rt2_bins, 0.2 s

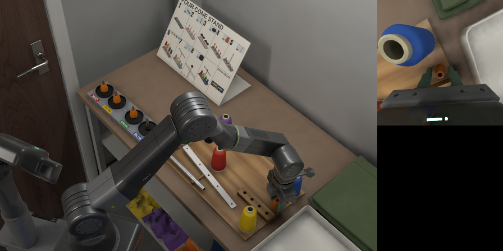R 356 -530 30, 0 0 -100, -82 -57 0, 41. Base. Camera -595 -490 1469, 63 18 -76, 28 -96 1

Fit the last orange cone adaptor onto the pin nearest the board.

0 128 128 128 128 128 128 199 128 128 128
